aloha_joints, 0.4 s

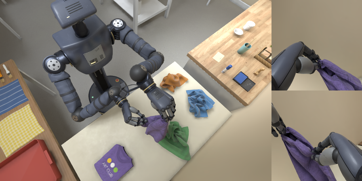R joints 50 16 -51 114 -26 -78 119, 632 -24 1175, 83 50 -23, 55 -74 38, 0, tips 16 38 125, 21 50 126, 7 49 126, -12 47 122, -28 49 109. L joints 84 11 -49 90 13 -86 48, 689 31 1288, 64 0 -77, -77 0 -64, 0, tips 16 -43 124, 21 -57 127, 4 -55 126, -13 -47 121, -27 -49 109. Torso joints 698. Base. Camera 684 -140 1839, -29 26 -92, 63 78 2
[1.470, 0.193, -0.863, 1.563, 0.225, -1.502, 0.844, 0.00, 0.016, -0.043, 0.124, 0.021, -0.057, 0.127, 0.004, -0.055, 0.126, -0.013, -0.047, 0.121, -0.027, -0.049, 0.109, 0.874, 0.272, -0.893, 1.982, -0.452, -1.362, 2.081, 0.00, 0.016, 0.038, 0.125, 0.021, 0.050, 0.126, 0.007, 0.049, 0.126, -0.012, 0.047, 0.122, -0.028, 0.049, 0.109, 0.698, 0.000, 0.000, 0.000]

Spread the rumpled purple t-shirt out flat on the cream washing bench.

[1.427, 0.288, -0.807, 1.627, 0.378, -1.371, 0.737, 0.00, 0.020, -0.078, 0.105, 0.019, -0.033, 0.116, 0.005, -0.043, 0.120, -0.013, -0.048, 0.121, -0.027, -0.049, 0.109, 0.941, 0.417, -0.892, 2.044, -0.275, -1.226, 1.909, 0.00, 0.020, 0.076, 0.105, 0.019, 0.027, 0.115, 0.005, 0.038, 0.120, -0.012, 0.047, 0.122, -0.028, 0.050, 0.109, 0.698, 0.000, 0.000, 0.000]
